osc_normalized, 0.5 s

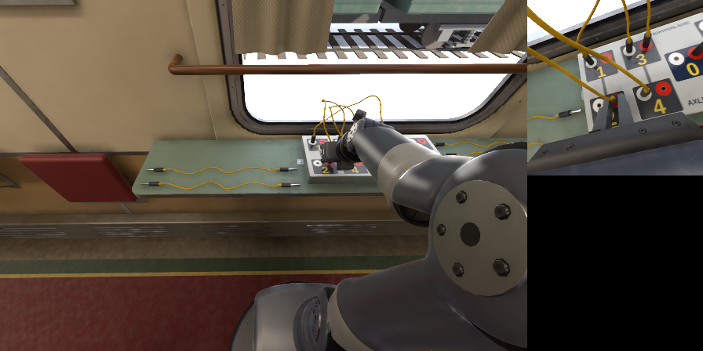R 470 -51 68, 58 1 -81, 2 -100 0, 13. Base. Head 0 50. Camera 17 153 521, 65 0 -76, 0 -100 0

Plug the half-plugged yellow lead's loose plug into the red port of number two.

[-0.007, 0.000, -0.080, 0.000, 0.000, 0.000, 0.99, 0.000, 0.000, 0.000, 0.000, 0.000]
